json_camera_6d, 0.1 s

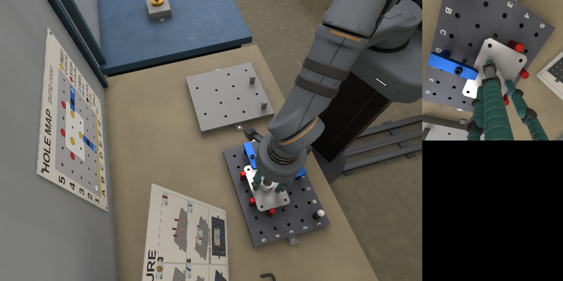R 155 115 692, 4 47 88, -11 88 -47, 53. Base. Camera 1606, -4 -47 -88
{"arm": {"position": [0.155, 0.115, 0.692], "rotation": [0.993, 0.082, -0.086, -0.113, 0.877, -0.467], "gripper": 0.053}, "base": [0.000, 0.000, 0.000]}

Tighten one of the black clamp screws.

{"arm": {"position": [0.155, 0.113, 0.688], "rotation": [0.993, 0.082, -0.085, -0.113, 0.877, -0.467], "gripper": 0.053}, "base": [0.000, 0.000, 0.000]}
